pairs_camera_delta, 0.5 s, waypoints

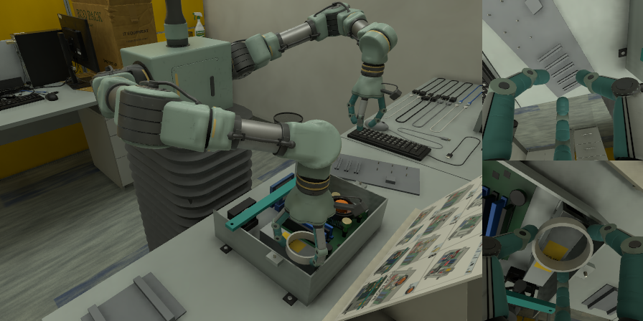R 133 176 655, 2 86 51, -71 37 -60, 69, tips 0 -42 146, 36 21 146, -37 22 146. L 373 -116 968, 2 86 51, -51 44 -74, 39, tips 0 28 147, 24 -14 147, -24 -14 146. Base. Camera 587, -2 -86 -51

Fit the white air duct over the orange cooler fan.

R: position x=+35 y=-45 z=+27 rotation rx=+0.4 ry=+11.4 rz=+6.4 grip=-15 thumb thumb_x=+0 thumb_y=+17 thumb_z=-4 index index_x=-21 index_y=-12 index_z=-7 middle middle_x=+21 middle_y=-13 middle_z=-6 | L: grip=+1 thumb thumb_x=+0 thumb_y=+0 thumb_z=+0 index index_x=+0 index_y=+0 index_z=+0 middle middle_x=+0 middle_y=+0 middle_z=+0 | base forward=+0 left=+0 turn_left=+0.0
